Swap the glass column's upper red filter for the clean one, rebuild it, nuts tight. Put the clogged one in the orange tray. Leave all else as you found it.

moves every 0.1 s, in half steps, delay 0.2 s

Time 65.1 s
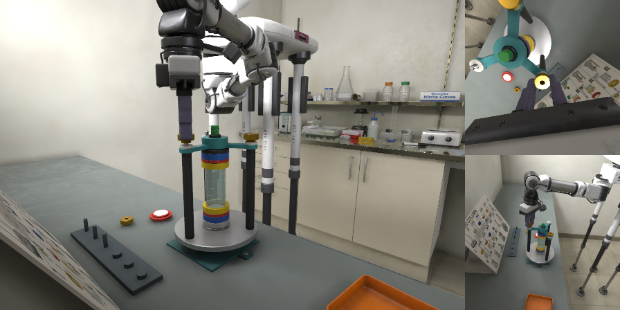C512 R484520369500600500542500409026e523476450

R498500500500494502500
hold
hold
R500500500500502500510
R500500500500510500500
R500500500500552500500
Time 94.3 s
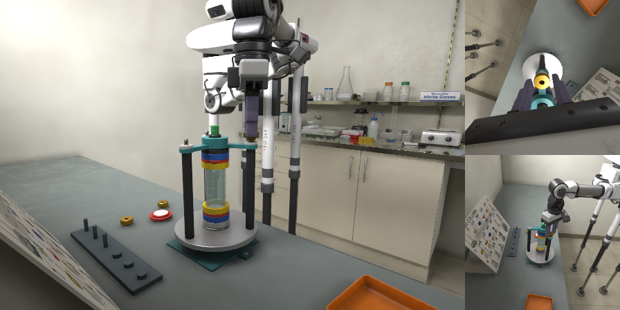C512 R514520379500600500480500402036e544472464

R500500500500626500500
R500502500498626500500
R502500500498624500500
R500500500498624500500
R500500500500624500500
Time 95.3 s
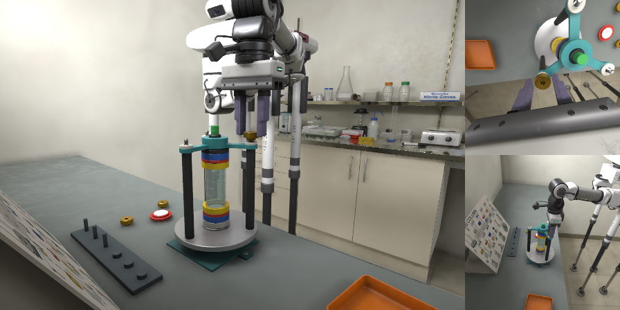C512 R514520379500600500435500576036e545480462

R498500500500624500500
R500500500500624500500
R502500500500624500500
R500500500498626500500
R498500500498626500500e500490502
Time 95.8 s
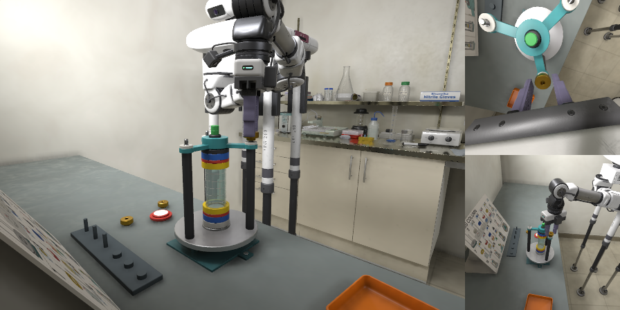C512 R514520379500600500539500592036e545483461

R500502500500624500500
R502500500500616500483
R500500500500576500500
hold
hold
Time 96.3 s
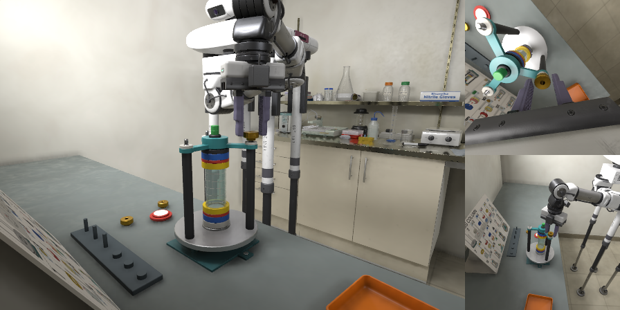C512 R514521379500600500600500510036e545483461

hold
hold
R500500500500492500500
R500500500500452500500
R500500500500406500490
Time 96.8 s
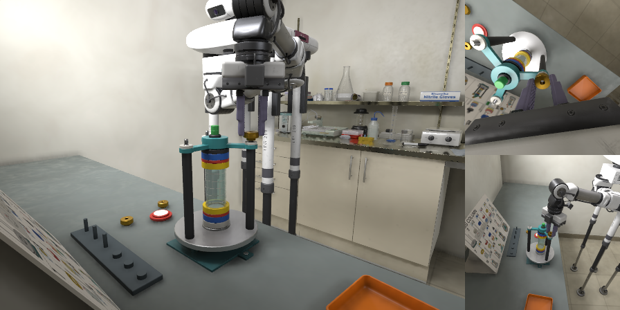C512 R514520379500600500600500505027e545483461

R500500500500380500500
R500500500500376500500
R500500500500374500500
R500500500502374500500
R500500500502376500500
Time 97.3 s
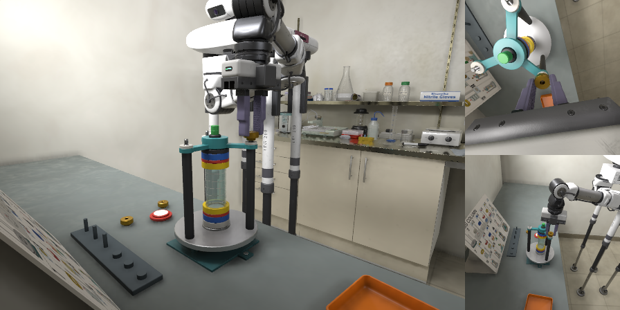C512 R514520379500600500559500580027e545480462

R498500500502376500500
R498500500502374500500
R498500500500374502500
R498500498500376502500
R498500498502376502500
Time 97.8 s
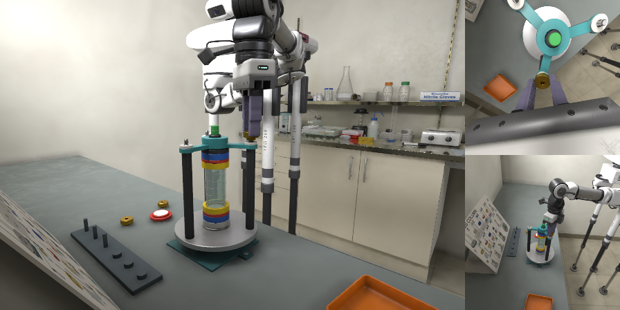C512 R514520379501600500453500588027e545477463

R498500498502374500500
R498500498500374500500
R498500498500376500500e493476507
R498500498500376500500
R498500498500374500500
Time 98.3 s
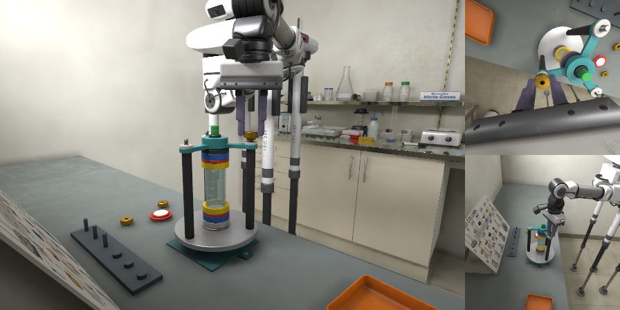C512 R514520380500600500400500497027e543472464

R498500498500374500500e500498502
R498500498500376500500
R498500498500376500500
R498500498500374500500e500504498
R498500498500374500500
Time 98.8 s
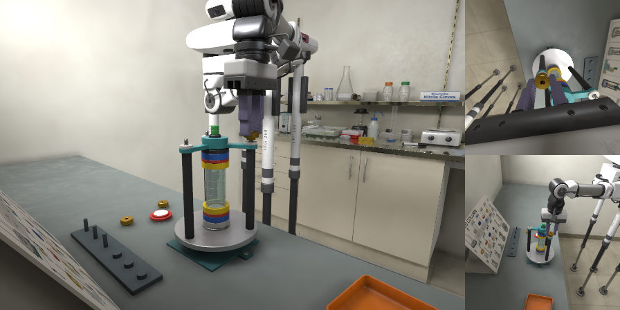C512 R514520379500600500459500409027e542469465

R498500500500376502500
R498500500500384502500e502504498
R498500500500424500500
hold
hold
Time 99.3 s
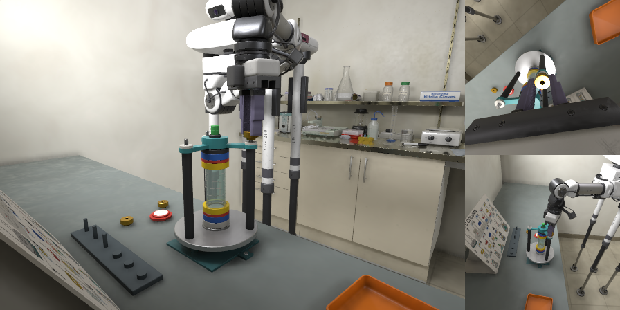C512 R514520379500600500560500420027e543470465

R498500500500500500500
hold
R498500500500500500510
R498500500500502502500
R498500500500512502500
R500500500500552500500
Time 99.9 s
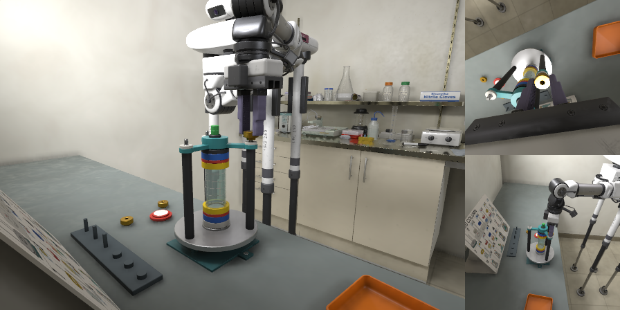C512 R514520379500600500565500424027e543470465

R500500500500596500500
R500500500500620500500
R500500500500624500500
R502500500498626500500
R502500498498626500500
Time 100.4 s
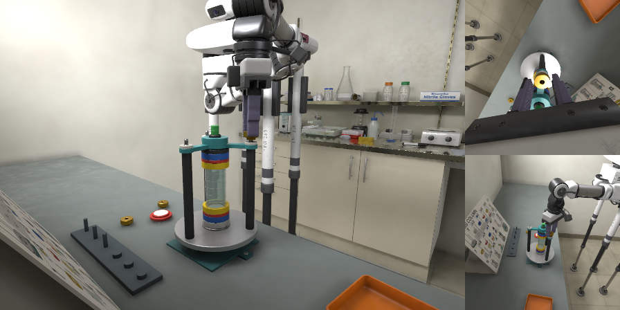C512 R514520379500600500480500402037e544473463

R500500500498624500500
R500500500500624498500
R500500500500624500500
R500502500500626500500
R500500500498626500500
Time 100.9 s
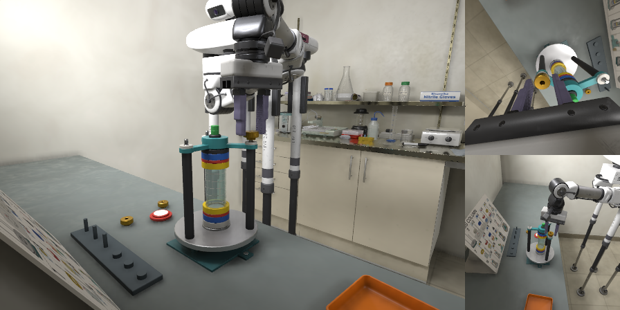C512 R514520379500600500407500464037e544477462

R500500500498624500500
R500500500500624500500
R500500500500626500500
R500500500498626500500
R500500500498624500500
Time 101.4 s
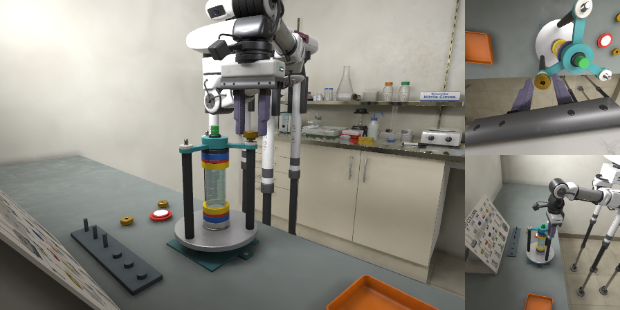C512 R514520379500600500427500569037e545481462

R500500500500624500500
R500500500500624498500
R500500500500626500500e500498502
R500500500500626500500
R502500500498624500500
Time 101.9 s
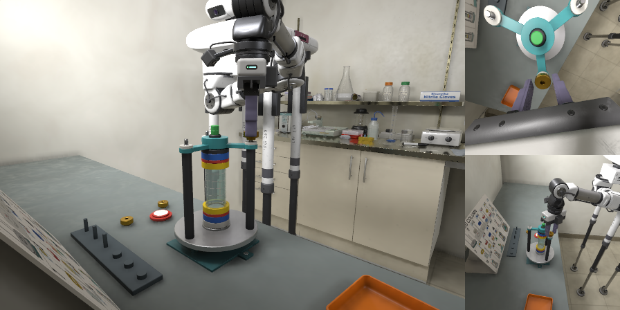C512 R514520379500600500530500595037e545482461

R500500500498624500500
R500500500500624500500
R500500500500618498482
R500500500500576500500
R500500500500530500500
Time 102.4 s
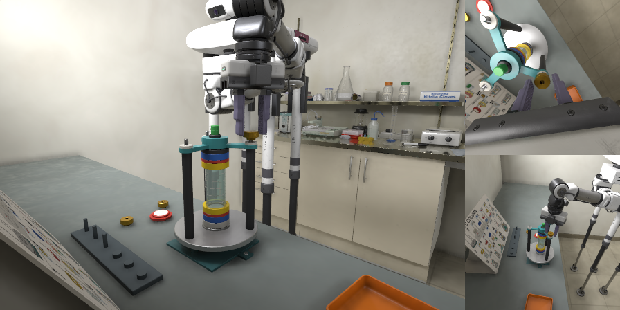C512 R514520379500600500599500517037e545484461

hold
hold
hold
R500500500500492500500
R500500500500450500500
R500500500500404500500
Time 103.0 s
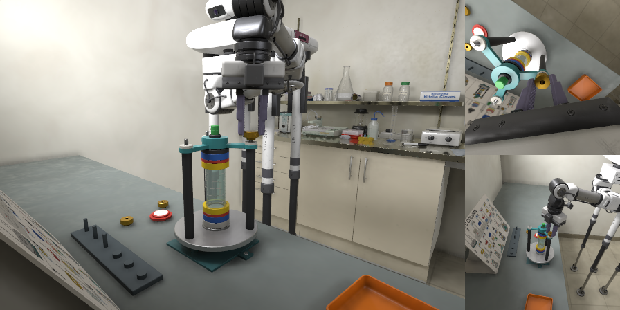C512 R514520379500600500600500504027e545484461

R500500500500380500500
R500500500502376500500
R500500500502376500500
R500500500500376500500
R500500500500374500500
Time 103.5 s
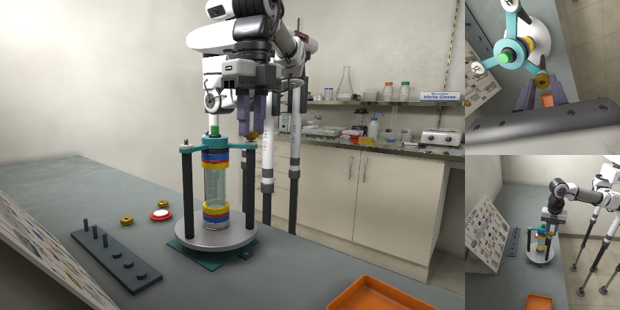C512 R514520379500600500560500580027e545482461

R498500500502374500500
R498500500502374500500
R498500500502376502500e496480504
R498500498500376502500
R498500498500376502500
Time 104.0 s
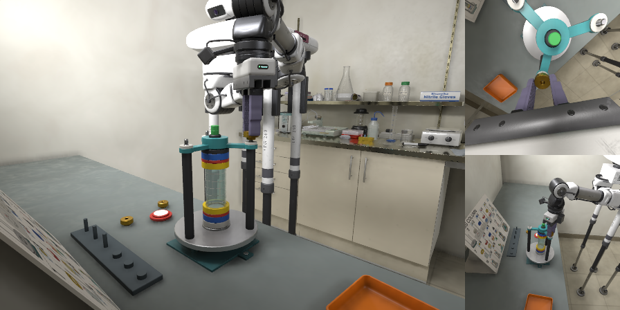C512 R514520380501600500454500589027e545478462

R498500498502374500500
R498500498502374502500
R498500498500374502500
R498500498500376500500
R498500498500376500500
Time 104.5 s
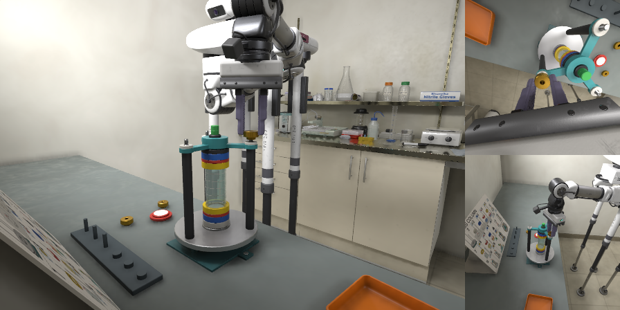C512 R514520380500600501400500497027e544474463

R498500498500376500500
R498500498500374500500
R500500498500374500500e498488504
R500498498500374500500e502502500
R500496500500376500500
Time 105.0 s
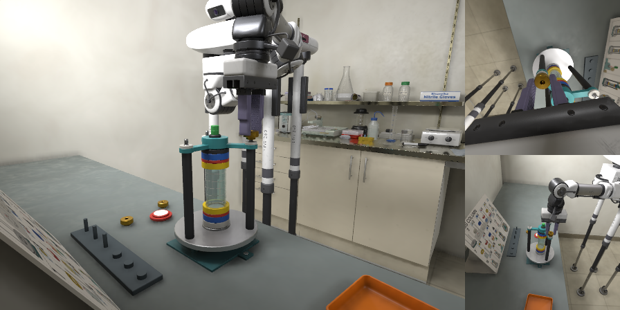C512 R514520379500600500459500409027e542469464

R500496500500376500500
R500496500500384500500e500502500
R500496500500424500500
hold
R500500500500494500500
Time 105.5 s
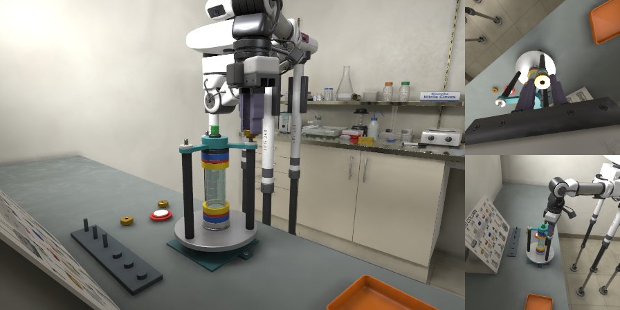C512 R514519379500600500559500419027e543470464

hold
R500500500
R500496500500502500500
R500480500500508500500
R496464504500518500500
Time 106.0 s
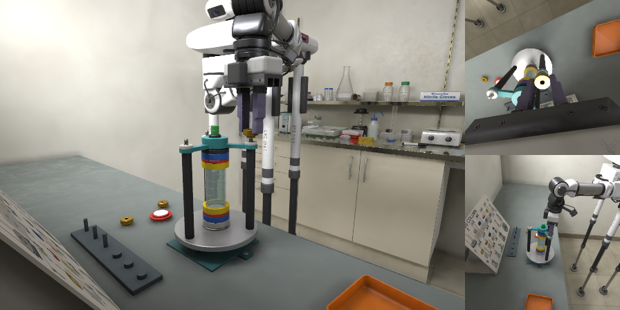C512 R514519379500600500564500423027e543469464

R482456521500538500500e506498505
R466458541500554500500e519506512
R448472566500562500500e528502523
R432488584500564500500
R419498595500564500500
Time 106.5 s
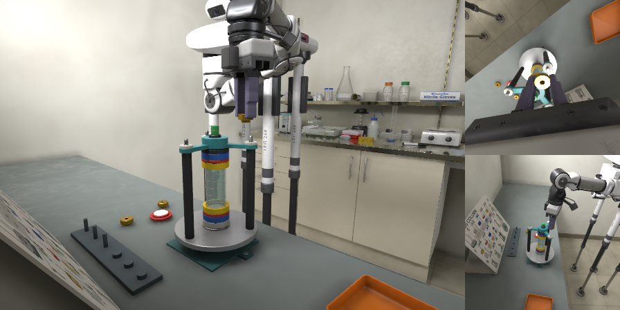C512 R509510385500600499538499407027e545469467

R417500597502564500500
R419502595502564500500
R426508590502564500500
R435524579502564500500
R444546565502562500500
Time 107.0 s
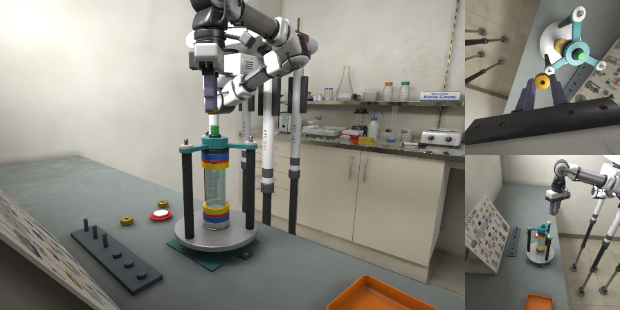C512 R489510409500600499481499402027e550468473

R453576552502562500500e512552483
R462600545500564500500e512556483
R471614534500564500500e513554487
R478620524500562500500
R484624517502562500500
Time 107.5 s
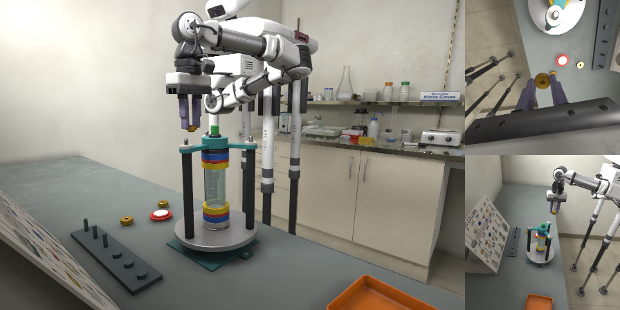C512 R476527424501600500431500428027e553479470

R489626511500564500500
R493626507500564502500
R496620504500562502500
R498602502500552500500
R500582500498540500500
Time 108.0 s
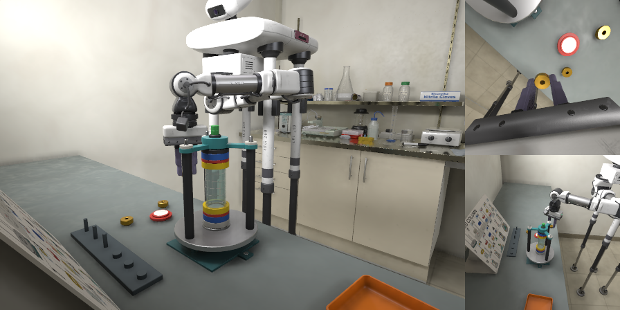C512 R473560428500600500403500477027e554497466

R502554500498524500500
R502532500
R500514500
hold
hold
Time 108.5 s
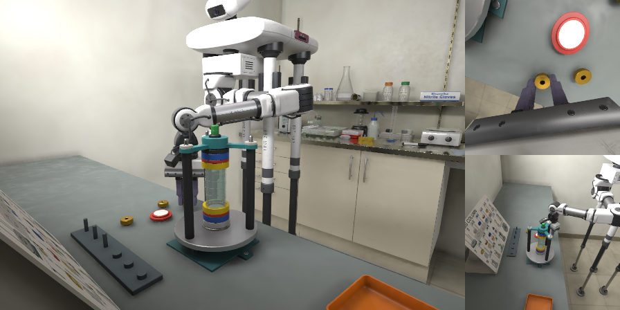C512 R473576428500600500400500502027e554503465

R500500500
hold
hold
hold
R500500500500500500515
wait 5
R500492500500502500500
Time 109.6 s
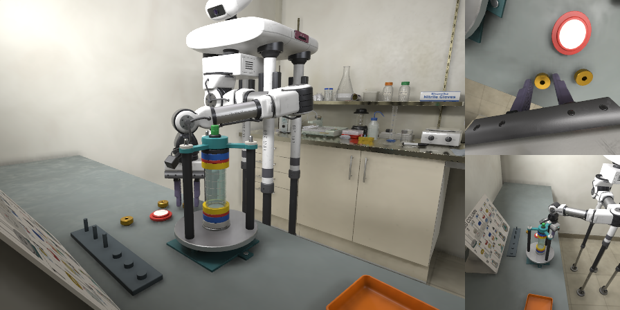C512 R473576428500600500400500502042e554503465

R500474500500508500500
R500450500500522500494
R500422500500540500500
R500400498500554500500
R502386496500560500500
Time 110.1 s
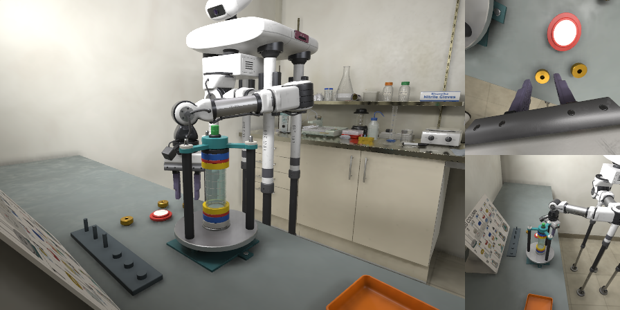C512 R473567428500600500402500518040e554498466

R507382493500562498500
R509380489500562498500e495458506
R512380483502560500500
R516384475502560500500
R521390468500562500500
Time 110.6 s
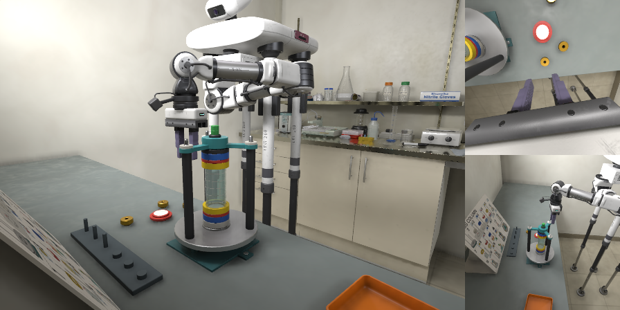C512 R474536425500600500425500566036e553485468

R526402458500562500500e486452505
R533422447500560498500e484454503
R540448435500560498500
R544474430500562500500e489498489
R546500428500562500500e491494493
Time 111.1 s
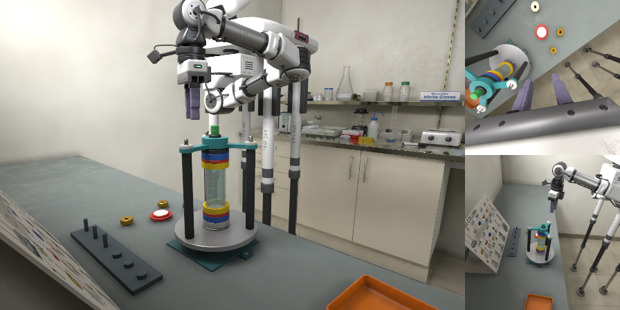C512 R482513413500600500471500596036e550476468

R542520435498558500500e493504491
R526544458498552500500
R512558479498540500500
R503552494
R500534500500506500500
